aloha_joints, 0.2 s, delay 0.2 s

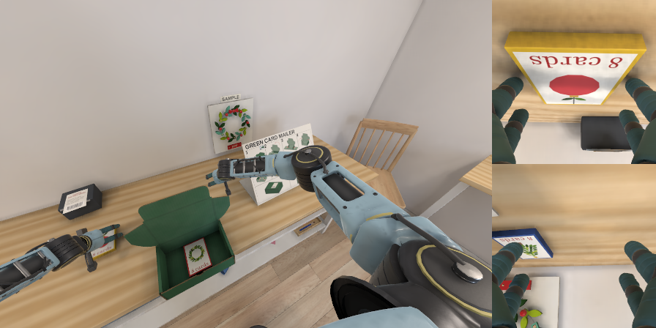R joints 81 27 -110 64 51 -40 -21, 701 -195 887, 64 -4 -77, 6 100 0, 98, tips 18 -57 131, 19 57 131, -19 57 131, -19 -57 131. L joints 80 39 -122 66 49 -23 -19, 666 317 827, 64 3 -77, -5 100 -1, 98, tips 19 57 131, 19 -57 131, -19 -57 131, -19 57 131. Torso joints 750. Base. Camera 131 -39 1460, 68 -36 -64, -47 -88 0
[1.391, 0.681, -2.130, 1.146, 0.848, -0.408, -0.324, 0.88, 0.019, 0.057, 0.131, 0.019, -0.057, 0.131, -0.019, -0.057, 0.131, -0.019, 0.057, 0.131, 1.410, 0.465, -1.927, 1.120, 0.895, -0.700, -0.369, 0.87, 0.018, -0.057, 0.131, 0.019, 0.057, 0.131, -0.019, 0.057, 0.131, -0.019, -0.057, 0.131, 0.750, 0.000, 0.000, 0.000]

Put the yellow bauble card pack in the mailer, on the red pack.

[1.383, 0.661, -2.137, 1.110, 0.879, -0.385, -0.352, 0.74, 0.019, 0.047, 0.131, 0.019, -0.048, 0.131, -0.019, -0.048, 0.131, -0.019, 0.048, 0.131, 1.410, 0.464, -1.927, 1.118, 0.897, -0.699, -0.370, 0.88, 0.018, -0.057, 0.131, 0.019, 0.057, 0.131, -0.019, 0.057, 0.131, -0.019, -0.057, 0.131, 0.750, 0.000, 0.000, 0.000]
